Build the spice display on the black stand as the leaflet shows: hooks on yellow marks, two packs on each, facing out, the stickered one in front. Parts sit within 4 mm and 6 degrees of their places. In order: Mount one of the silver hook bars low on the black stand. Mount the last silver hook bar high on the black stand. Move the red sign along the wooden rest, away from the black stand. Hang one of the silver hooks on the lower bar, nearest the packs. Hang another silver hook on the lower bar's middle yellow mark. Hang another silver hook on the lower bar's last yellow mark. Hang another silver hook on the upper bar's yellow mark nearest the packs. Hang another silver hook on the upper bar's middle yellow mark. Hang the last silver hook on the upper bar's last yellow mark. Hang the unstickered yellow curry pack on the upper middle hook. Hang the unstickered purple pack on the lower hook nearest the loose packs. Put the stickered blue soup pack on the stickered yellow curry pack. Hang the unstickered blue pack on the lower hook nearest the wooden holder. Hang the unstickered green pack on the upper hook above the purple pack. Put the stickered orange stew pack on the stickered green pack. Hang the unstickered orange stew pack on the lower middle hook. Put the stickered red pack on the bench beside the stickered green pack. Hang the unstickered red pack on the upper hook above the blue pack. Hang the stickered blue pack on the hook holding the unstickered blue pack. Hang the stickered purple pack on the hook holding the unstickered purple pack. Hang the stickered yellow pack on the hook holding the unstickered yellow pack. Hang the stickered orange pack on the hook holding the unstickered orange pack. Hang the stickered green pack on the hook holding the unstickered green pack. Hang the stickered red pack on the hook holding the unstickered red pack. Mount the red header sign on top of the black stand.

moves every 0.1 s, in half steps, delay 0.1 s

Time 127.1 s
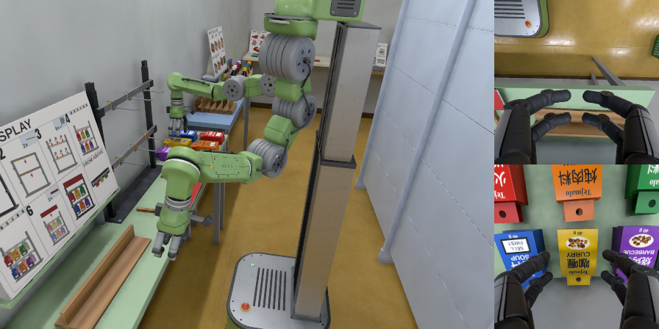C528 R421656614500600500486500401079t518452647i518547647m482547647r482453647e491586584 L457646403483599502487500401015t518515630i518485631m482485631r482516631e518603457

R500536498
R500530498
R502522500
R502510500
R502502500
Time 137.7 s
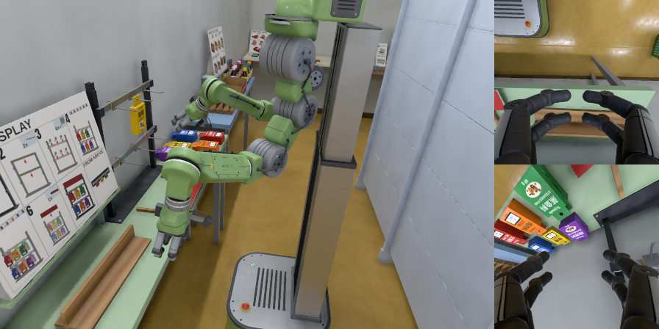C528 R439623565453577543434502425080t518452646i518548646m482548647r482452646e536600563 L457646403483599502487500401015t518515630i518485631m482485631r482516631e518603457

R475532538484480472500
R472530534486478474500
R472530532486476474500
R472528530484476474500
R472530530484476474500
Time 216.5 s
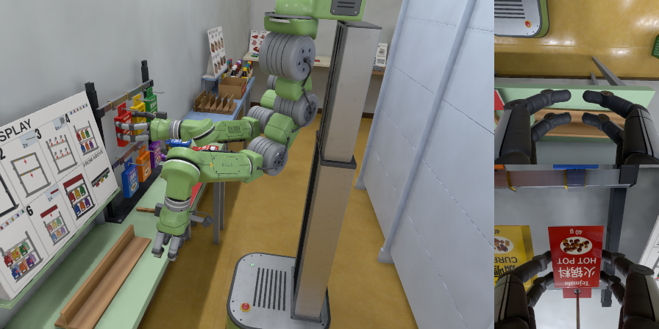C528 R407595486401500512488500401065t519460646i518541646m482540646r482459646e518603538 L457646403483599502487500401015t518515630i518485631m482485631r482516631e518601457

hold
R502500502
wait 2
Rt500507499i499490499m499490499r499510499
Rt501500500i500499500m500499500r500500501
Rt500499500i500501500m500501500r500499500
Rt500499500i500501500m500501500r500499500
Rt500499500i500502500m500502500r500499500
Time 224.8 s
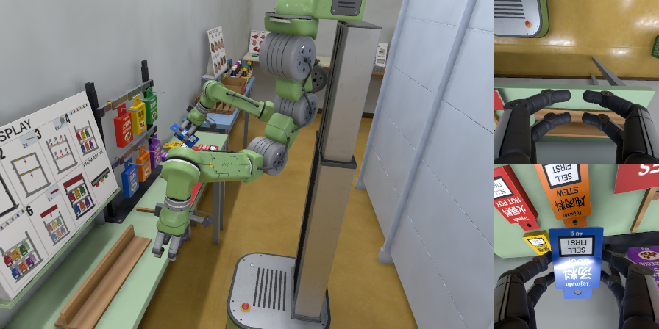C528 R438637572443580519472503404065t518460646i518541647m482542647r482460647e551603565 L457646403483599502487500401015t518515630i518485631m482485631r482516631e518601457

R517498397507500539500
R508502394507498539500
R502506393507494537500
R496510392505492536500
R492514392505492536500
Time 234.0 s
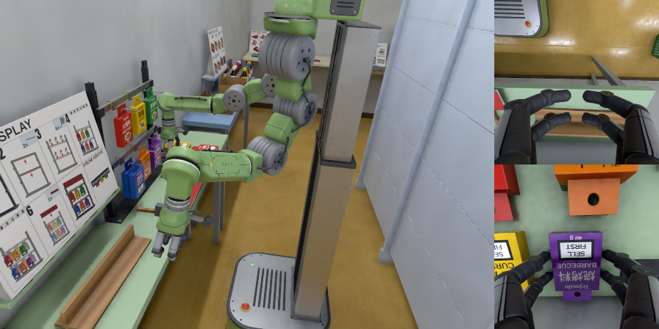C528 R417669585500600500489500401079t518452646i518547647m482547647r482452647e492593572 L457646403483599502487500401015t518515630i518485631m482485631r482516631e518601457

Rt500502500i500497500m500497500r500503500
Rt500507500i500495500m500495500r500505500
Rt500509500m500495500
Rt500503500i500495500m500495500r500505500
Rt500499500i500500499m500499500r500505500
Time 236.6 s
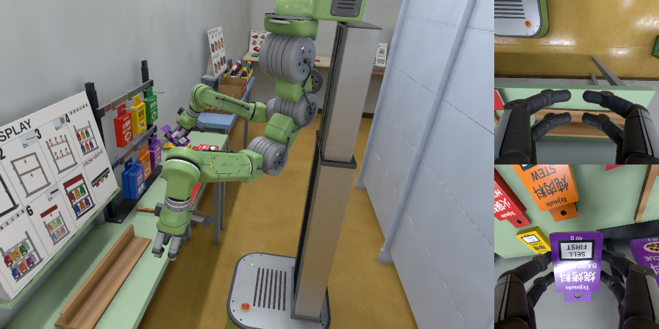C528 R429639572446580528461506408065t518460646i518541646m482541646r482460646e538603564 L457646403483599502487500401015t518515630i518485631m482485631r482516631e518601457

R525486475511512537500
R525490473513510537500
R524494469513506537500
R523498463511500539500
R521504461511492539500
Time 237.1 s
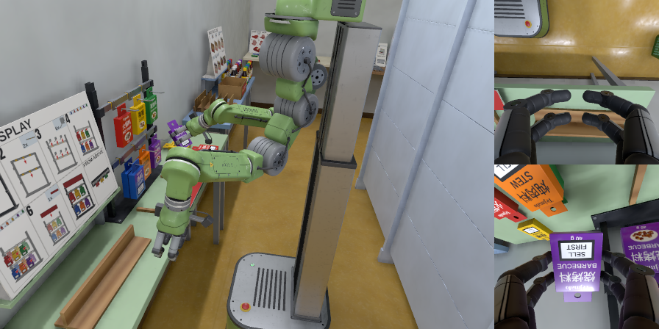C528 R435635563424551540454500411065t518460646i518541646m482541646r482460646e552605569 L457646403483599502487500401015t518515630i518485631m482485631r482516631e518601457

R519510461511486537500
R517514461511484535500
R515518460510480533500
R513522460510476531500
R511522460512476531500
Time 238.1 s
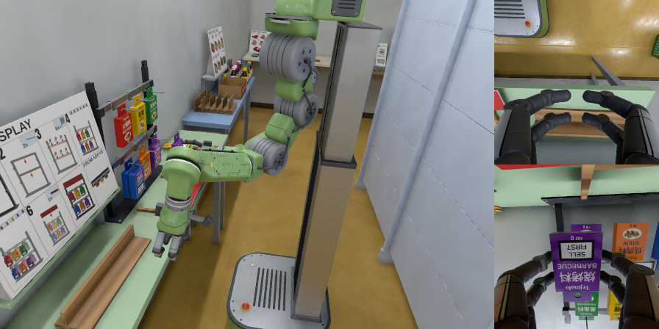C528 R435643540401501514486500401065t518460646i518541646m482541646r482460646e553612575 L457646403483599502487500401015t518515630i518485631m482485631r482516631e518601457

R480498485
hold
R502498502
hold
hold
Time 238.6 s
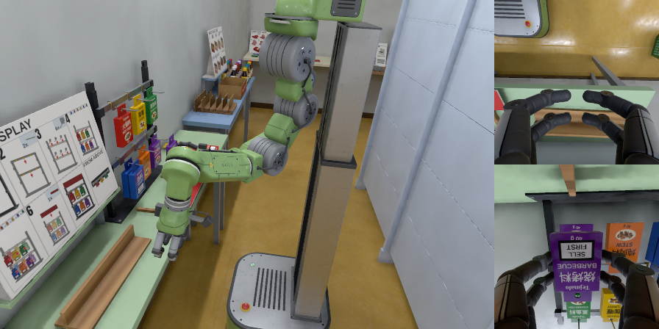C528 R432643537401500513487500401065t518460646i518541646m482541646r482460646e550613573 L457646403483599502487500401015t518515630i518485631m482485631r482516631e518601457

hold
R490502503500500498500
R481506507
R471508508500498498500
R465506507
R465502507
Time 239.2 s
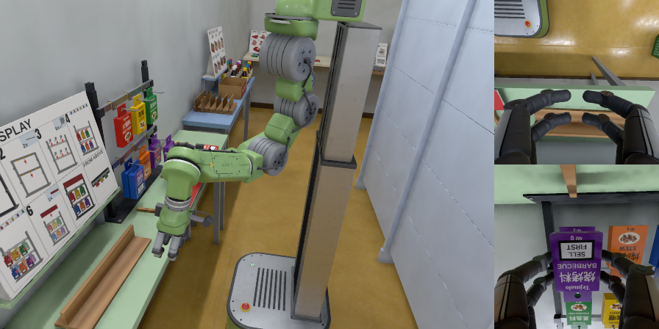C528 R427644538401502512488500401065t518460646i518541646m482541646r482460646e548614570 L457646403483599502487500401015t518515630i518485631m482485631r482516631e518601457

R468500504
R478500503
R488500504
R496502503
R500506502
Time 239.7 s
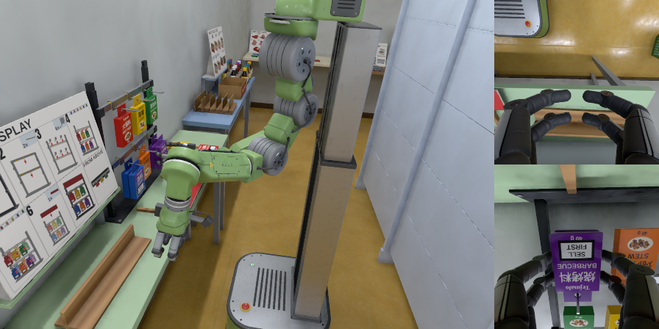C528 R420645539401502512488500401065t518460646i518541646m482541646r482460646e544614567 L457646403483599502487500401015t518515630i518485631m482485631r482516631e518601457

hold
hold
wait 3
R504500501
hold
hold
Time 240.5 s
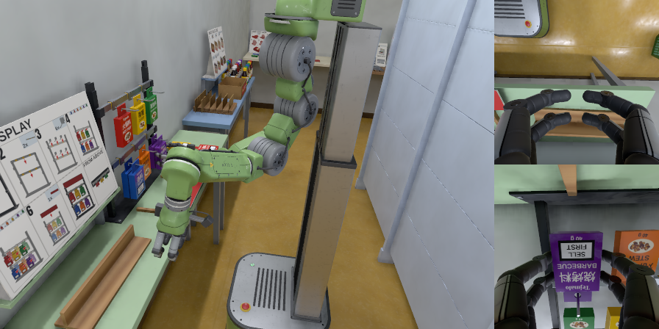C528 R420645539401502512488500401065t518460646i518541646m482541646r482460646e544614567 L457646403483599502487500401015t518515630i518485631m482485631r482516631e518601457

hold
Rt500507499i500490499m500490499r500510499
Rt501500500i500499500m500500501r500501500
Rt500499500i500501500m500501500r500499500
Rt500499500i500501500m500501500r500499500
Rt500498500i500501500m500501500r500498500
Rt500498500i500502500m500502500r500498500
Rt500493500i500506500m500506500r500493500
Rt500495500i500505500m500505500r500494500
Ri500503500m500503500r500496500
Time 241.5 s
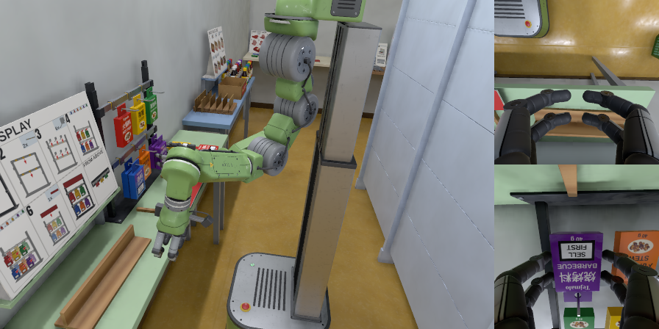C528 R420646539401502512488500401080t518452646i518548646m482548647r482452647e544614567 L457646403483599502487500401015t518515630i518485631m482485631r482516631e518601457

hold
R514498500
R536498499
R561498504500502500500
R579496520498504498500
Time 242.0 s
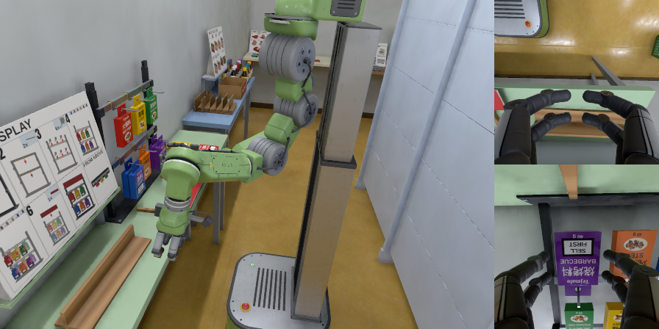C528 R429645540401503513487500401081t518452646i518549646m482549647r482452647e549614570 L457646403483599502487500401015t518515630i518485631m482485631r482516631e518601457

R573492535495508493500
R544486543492516483500
R516482542489524477500
R503482540487526476500
R497482539486526474500
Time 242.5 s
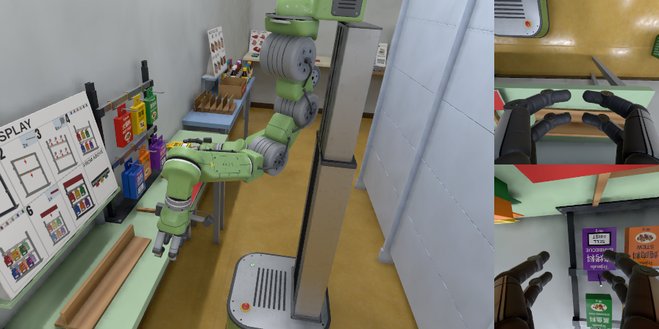C528 R438643550405519526472495404081t518452646i518549646m482549647r482452647e557610577 L457646403483599502487500401015t518515630i518485631m482485631r482516631e518601457

R497482539486524474500
R497480539486524474500
R499480540488526473500
R497480541486526474500
R497482541486524474500
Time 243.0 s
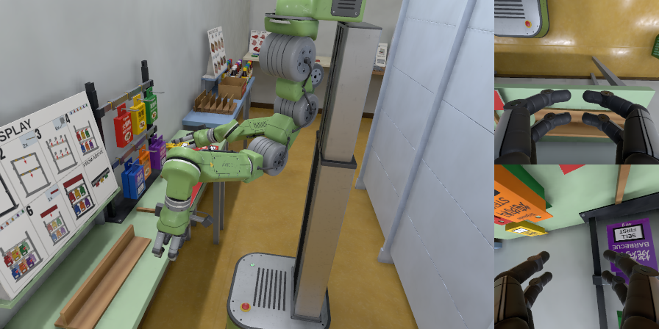C528 R437639561421545542450494413081t518452646i518549646m482549647r482452647e554607572 L457646403483599502487500401015t518515630i518485631m482485631r482516631e518601457

R497482541486524474500
R496482543486522472500
R494486549486518470500t500501500i500499500m500499500r500501500
R491490554486512468500
R490492558485504466500
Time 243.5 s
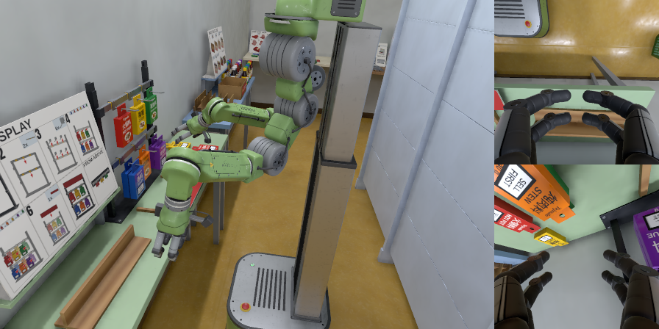C528 R436636573444569546436499423080t518452646i518548646m482548647r482452647e544606565 L457646403483599502487500401015t518515630i518485631m482485631r482516631e518601457

R488498558485494466500
R488502558488488467500
R487508556488482469500
R485510554486480472500
R485510552486478474500
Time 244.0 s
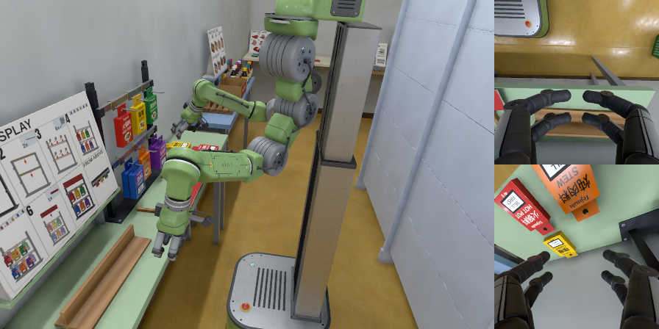C528 R433638587462587531447507416080t518453646i518548646m482548647r482452647e531603564 L457646403483599502487500401015t518515630i518485631m482485631r482516631e518601457

R486510550487476476500
R486512550487476476500
R484510550489476475500
R484510550489476475500
R487512552487476476500
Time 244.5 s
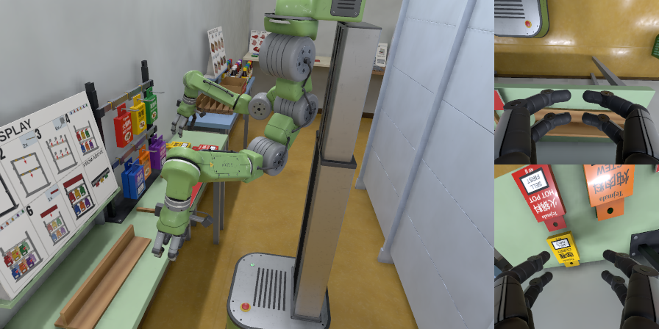C528 R429642600479597513469506405079t518453646i518548646m482548647r482452647e514598571 L457646403483599502487500401015t518515630i518485631m482485631r482516631e518601457

R485512552486476474500
R482518549489478475500
R476530546489480477500
R476538535492484483500
R478536519
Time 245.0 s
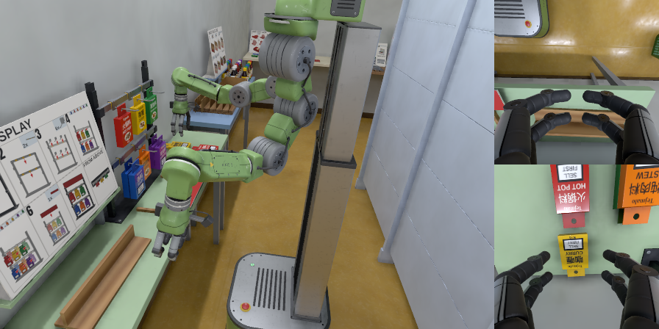C528 R423650613500600499489499401079t518453646i518548646m482548647r482452647e495589582 L457646403483599502487500401015t518515630i518485631m482485631r482516631e518601457

R487528508500498500500
hold
hold
hold
hold
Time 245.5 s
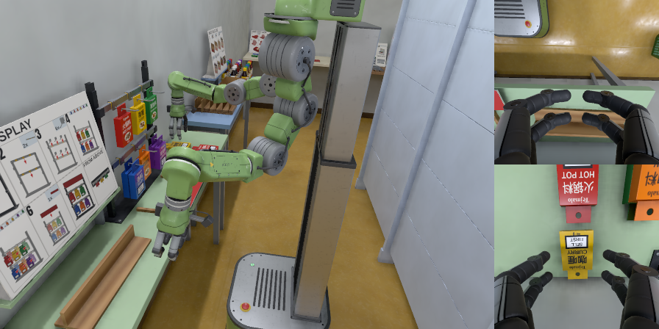C528 R422652613500600500490500401079t518453646i518548646m482548647r482452647e493590583 L457646403483599502487500401015t518515630i518485631m482485631r482516631e518601457

hold
hold
R500500498
hold
hold
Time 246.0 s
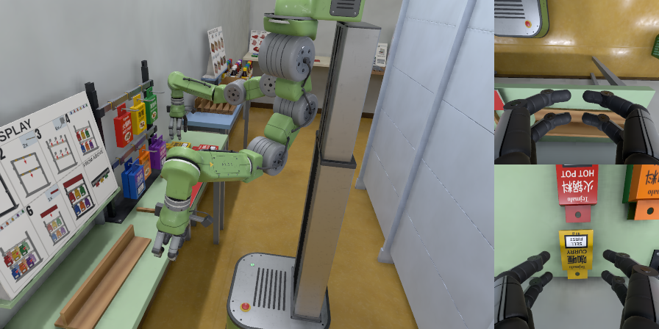C528 R421653613500600500490500401079t518453646i518548646m482548647r482452647e493590583 L457646403483599502487500401015t518515630i518485631m482485631r482516631e518601457

hold
R500522500500498500500
R498546500
R498560500
R496558503502500500500
R500550502
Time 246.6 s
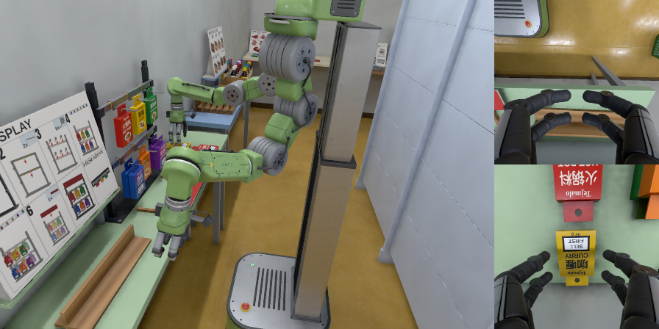C528 R421662613500600500490500400079t518453646i518548646m482548647r482452647e491591584 L457646403483599502487500401015t518515630i518485631m482485631r482516631e518601457

R502534500
R504516497
R502504500
hold
Rt500502500i500497500m500497500r500503500
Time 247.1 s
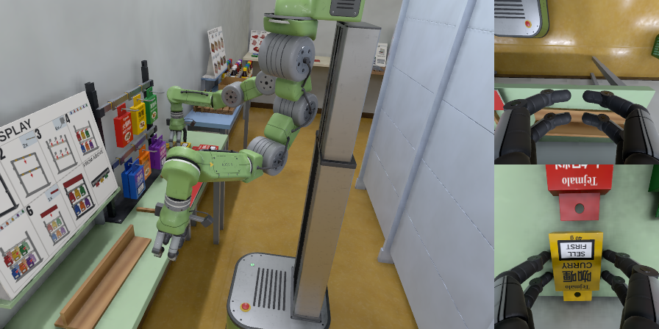C528 R420669613501600500491500400079t518453646i518548646m482548647r482452647e490592584 L457646403483599502487500401015t518515630i518485631m482485631r482516631e518601457

Rt500507500i500494500m500492500r500505500
Rt500509500m500495500r500505500
Rt500503500i500495500m500495500r500505500
Rt500499500i500499500m500499500r500505500
Rt500500501r500501500
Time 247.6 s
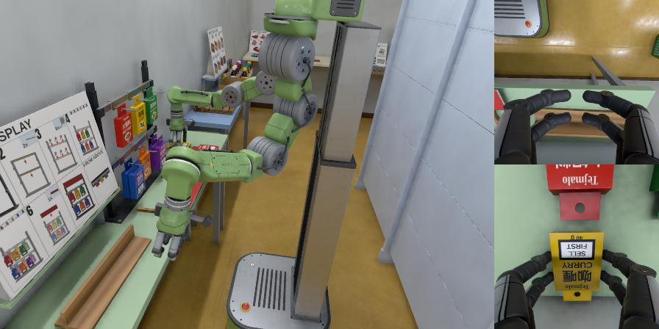C528 R420669613500600500491500400071t518457646i518544646m482543647r482457647e490592584 L457646403483599502487500401015t518515630i518485631m482485631r482516631e518601457

Rt500508499i500490499m500490499r500509499
Rt500514498i500480497m500480497r500519497
R502494500t500518497i500474496m500474495r500526495
R502476500
R504454499m500476496r500524496
R506428497i500477496m500478496r500523496
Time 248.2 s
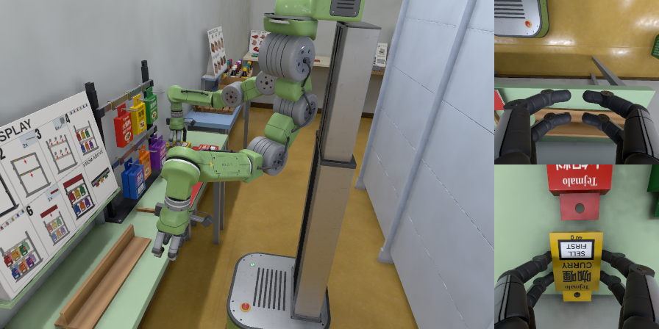C528 R420664613500600500491500400065t518460646i518541646m482540646r482459646e491592584 L457646403483599502487500401015t518515630i518485631m482485631r482516631e518601457

R509412493500500502500t500515498i500478497m500479497r500522497
R516418472504506512500i500479497r500521497
R523438448507512521500t500514498i500480497m500480497
R527460432510516527500
R527474428510518529500
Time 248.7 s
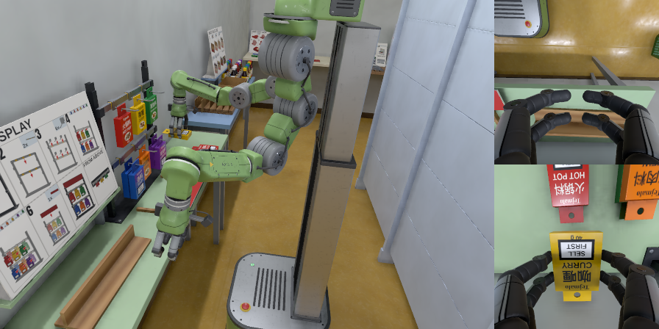C528 R424647606489599505485503401065t518460646i518541646m482541646r482459646e505595575 L457646403483599502487500401015t518515630i518485631m482485631r482516631e518601457

R525482428508518531500
R525484428508518531500
R525486428510518531500
R525486428510518531500
R525484428510516533500
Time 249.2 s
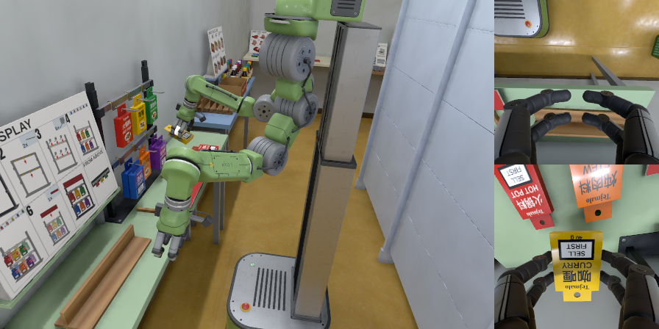C528 R429642587463591518467506406065t518460646i518541646m482541646r482459646e529602565 L457646403483599502487500401015t518515630i518485631m482485631r482516631e518601457

R525482426510516533500
R522476424511512535500
R520470425509508535500
R520466425509504535500
R516460425511500537500
